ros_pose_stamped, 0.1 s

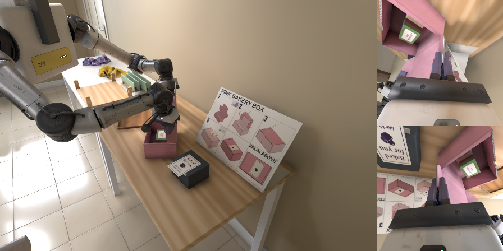R 624 -74 961, 7 25 -97, -96 27 0, 2. L 553 190 962, 31 -29 -91, 68 74 0, 2. Base. Camera 876 -779 1449, -20 82 -53, 97 24 0
right_pose: {position: {x: 0.6243, y: -0.0736, z: 0.9610}, orientation: {x: -0.600, y: 0.790, z: 0.080, w: 0.102}}
right_gripper: {position: 0.0023}
left_pose: {position: {x: 0.5527, y: 0.1896, z: 0.9624}, orientation: {x: 0.354, y: 0.910, z: -0.081, w: 0.202}}
left_gripper: {position: 0.0023}
base: {forward: 0.0000, left: 0.0000, turn_left: 0.000}

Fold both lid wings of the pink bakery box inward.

right_pose: {position: {x: 0.6171, y: -0.0710, z: 0.9610}, orientation: {x: -0.532, y: 0.837, z: 0.071, w: 0.109}}
right_gripper: {position: 0.0002}
left_pose: {position: {x: 0.5475, y: 0.1826, z: 0.9624}, orientation: {x: 0.277, y: 0.936, z: -0.064, w: 0.208}}
left_gripper: {position: 0.0003}
